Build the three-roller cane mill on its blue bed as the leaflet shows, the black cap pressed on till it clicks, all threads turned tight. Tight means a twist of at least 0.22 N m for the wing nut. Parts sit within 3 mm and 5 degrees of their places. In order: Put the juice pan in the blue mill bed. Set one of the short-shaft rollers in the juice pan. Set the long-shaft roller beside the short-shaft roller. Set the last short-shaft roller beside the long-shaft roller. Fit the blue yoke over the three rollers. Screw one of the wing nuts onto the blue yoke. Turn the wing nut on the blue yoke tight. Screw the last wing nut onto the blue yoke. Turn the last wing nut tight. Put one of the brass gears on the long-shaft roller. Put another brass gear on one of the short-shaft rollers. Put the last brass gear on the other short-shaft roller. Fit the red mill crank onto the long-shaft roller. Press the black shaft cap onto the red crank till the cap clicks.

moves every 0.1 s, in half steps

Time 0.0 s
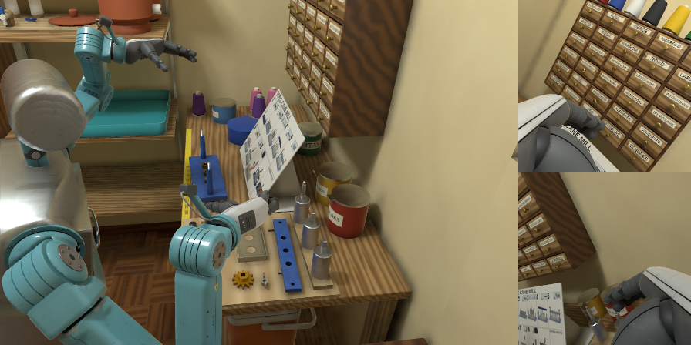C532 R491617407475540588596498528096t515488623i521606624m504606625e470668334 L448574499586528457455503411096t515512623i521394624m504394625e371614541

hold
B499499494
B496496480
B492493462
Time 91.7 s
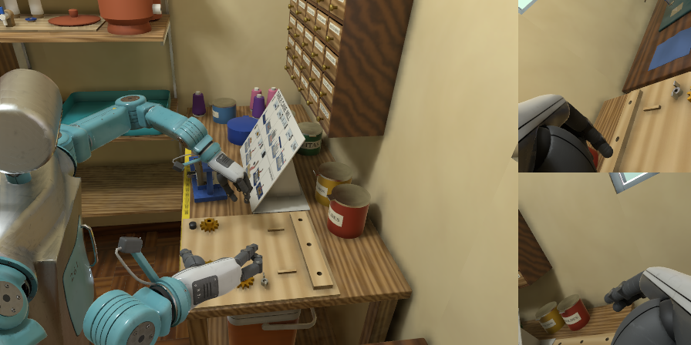C532 R484617370497540592600498504096t515488623i521606624m504606625e447668304 L490659463526597502417521552013t515473625i515433626m507456574e406623526

L539536400496510520500e597502439
L541536399499508522500
L541536399499508522500
L539540398501508521500
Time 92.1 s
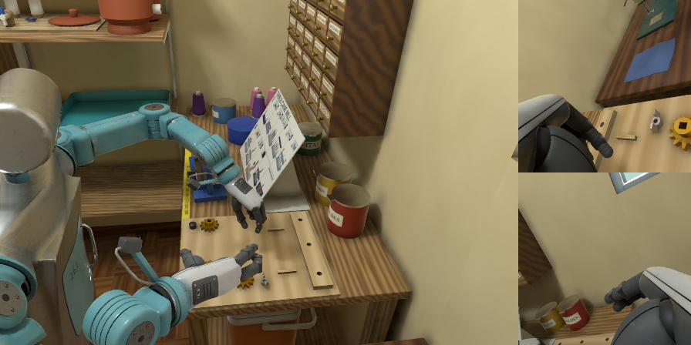C532 R484617370497540592600498504096t515488623i521606624m504606625e447668304 L498666442510599499418509556013t515473625i515433626m507456574e426624512

L537542400501508516500
L534540410502506512500
L529538424503506508500e544510425
L517536452
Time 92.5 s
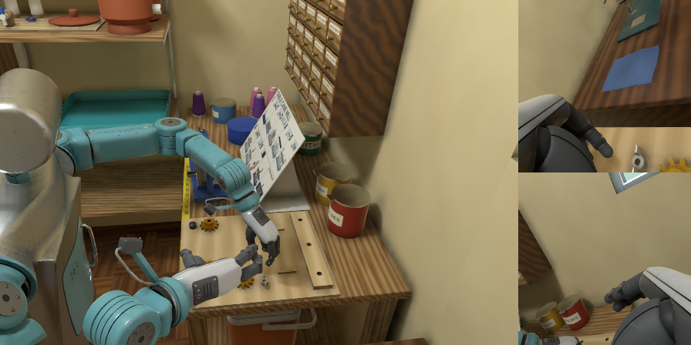C532 R484617370497540592600498504096t515488623i521606624m504606625e447668304 L505675423499600500420499561013t515473625i515433626m507456574e440627494

L509530478
L502518495
L502506499
hold
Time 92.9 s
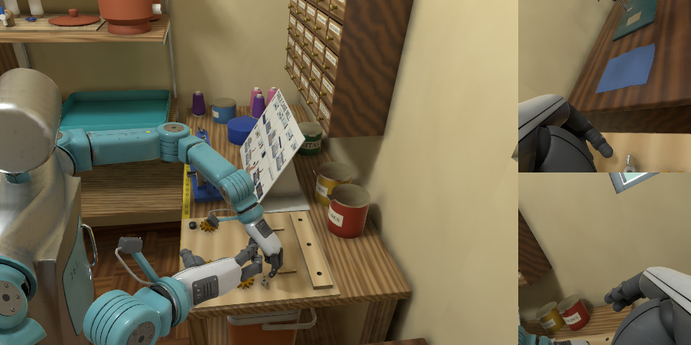C532 R484617370497540592600498504096t515488623i521606624m504606625e447668304 L506679420500600500421500561013t515473625i515433626m507456574e441628491

hold
hold
L501514502498500501500t500501500i500499500
L503528501
L503538501
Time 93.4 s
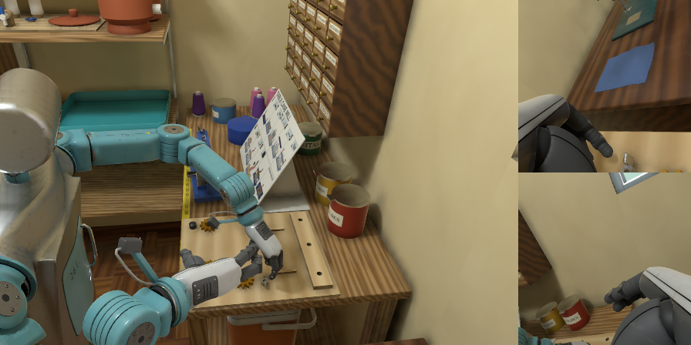C532 R484617370497540592600498504096t515488623i521606624m504606625e447668304 L506681420500600500421500561014t515474625i515433626m507456574e441630491

L500536500t500497500i500504500
L499528498t500494500i500506500
L500520500i500506500
L500510500t500499500i500502500
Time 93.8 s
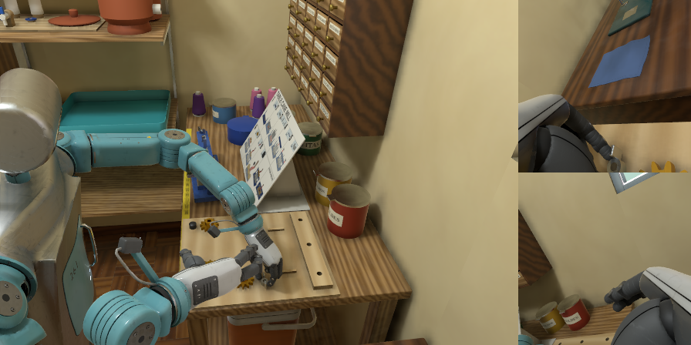C532 R484617370497540592600498504096t515488623i521606624m504606625e447668305 L506688420500600500421500561008t515469625i515438626m507456574e440634490

Lt500495498i501506498m500500499
Lt501490497i502510497m500500497
Lt501488496i502512496
Lt501488497i502512496m500500497
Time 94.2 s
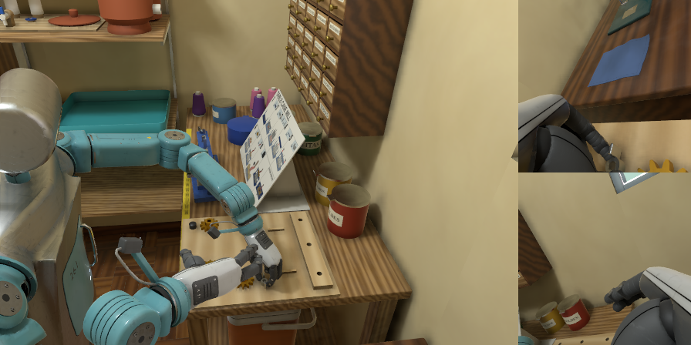C532 R484617370497540592600498504096t515488623i521606624m504606625e447668304 L506688420500600500421500561005t516468624i516440625m507456572e440634490

Lm500500497
Lm500500497
L500488500i501512496m500500497
L500468500m500500497
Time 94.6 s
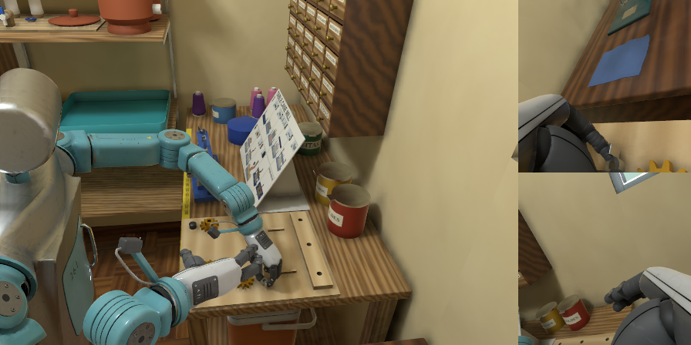C532 R484617370497540592600498504096t515488623i521606624m504606625e447668304 L506688420500600500421500561004t516467624i516440625m507456568e440633491

L498442507500494500500
L493420517500482500500t501490497i502510497m500500497e495452521
L483414536500472500500e487444534
L475416555500464500500t500491497m500500497
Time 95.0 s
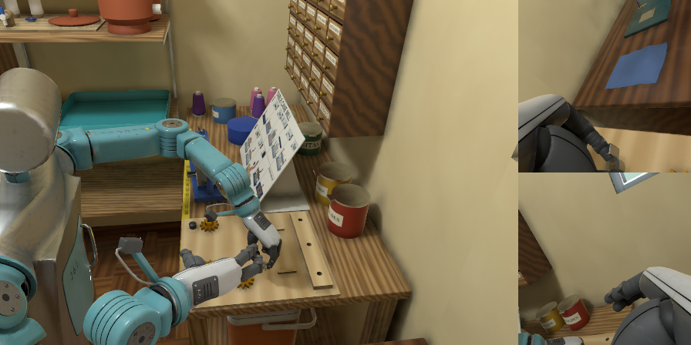C532 R484617370497540592600498504096t515488623i521606624m504606625e446668305 L505675423500600499416500554005t516467624i516440625m507456565e439625495

L469430570500460500500i501510497m500499498
L467442575501460502500
L465454576501460502500
L464462574501460502500
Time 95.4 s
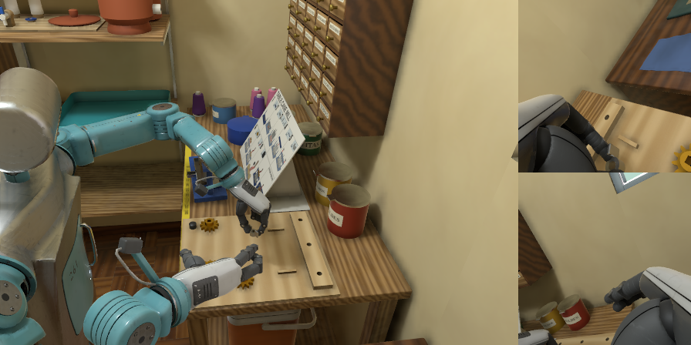C532 R484617370497540592600498504096t515488623i521606624m504606625e446668305 L498661437500600499404500529005t516468624i516440625m507455563e432618506

L464468574501460502500
L467474575503460501500e463476538
L466476573503460501500
L466478573501460502500
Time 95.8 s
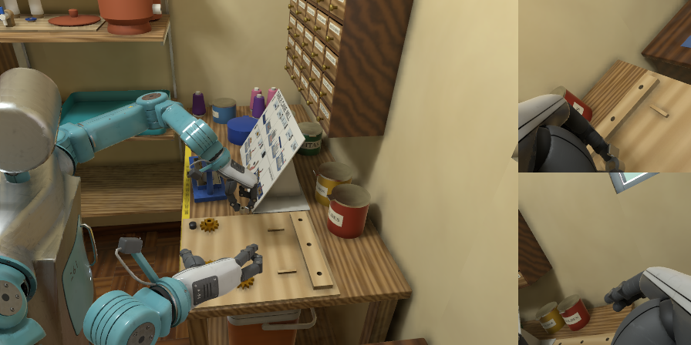C532 R484617370497540592600498504096t515488623i521606624m504606625e447668305 L491655452501600500400501501005t516468624i516440625m507455563e424614514

L466480573501460502500
L466484573501460502500
L466486573500460500500
L467486575500460500500
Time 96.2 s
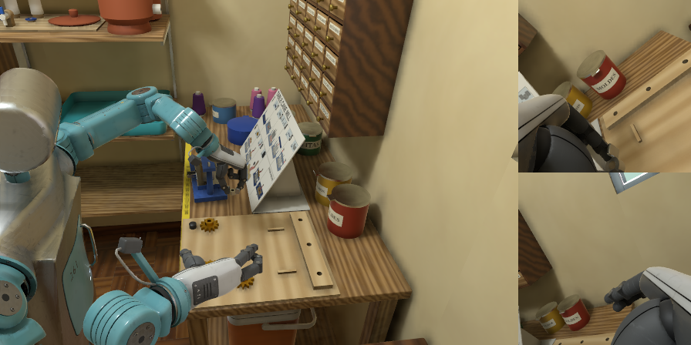C532 R484617370497540592600498504096t515488623i521606624m504606625e447668305 L484651467500600499404500472005t516468624i516440625m507455563e415613520

L466488578503460501500e460490525
L466490578503460501500e459490523
L462492581501460502500e454496525
L461492583501460502500e450500526
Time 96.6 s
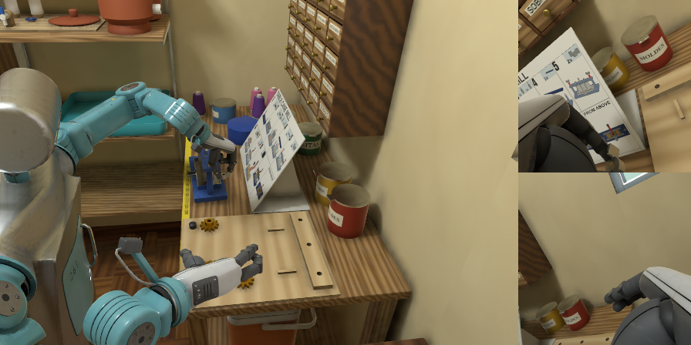C532 R484617370497540592600498504096t515488623i521606624m504606625e447668305 L475648485500600500418500443005t516468624i516440625m507455563e406612525

L459494588501460502500
L456498594501460502500
L456502594500464500500
L460508586502470499500
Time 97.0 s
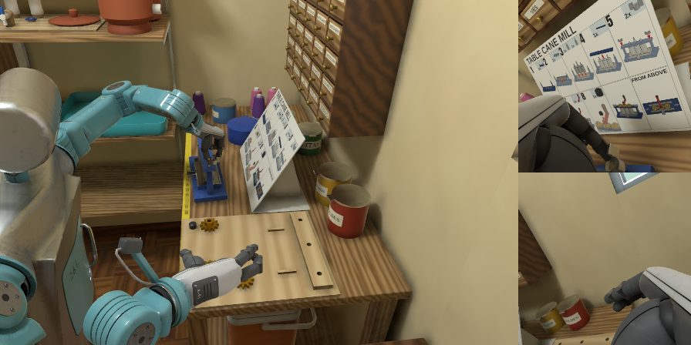C532 R484617370497540592600498504096t515488623i521606624m504606625e447668305 L467648502500600499435499424005t516468624i516440625m507455563e394613530

L470516566503478501500
L485524535501486502500
L494524513
hold
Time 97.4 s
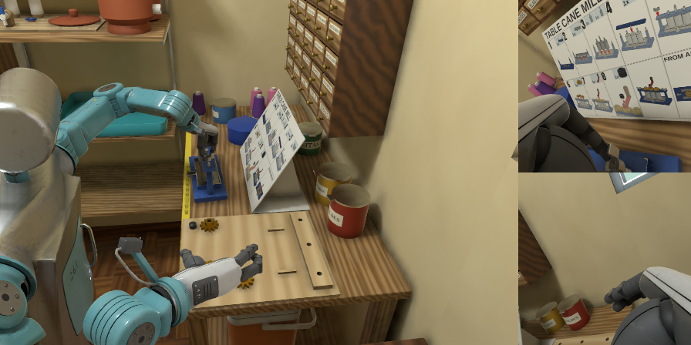C532 R484617370497540592600498504096t515488623i521606624m504606625e447668305 L462651513500600500446499416005t516468624i516440625m507455563e388616532

hold
L502500499
hold
hold
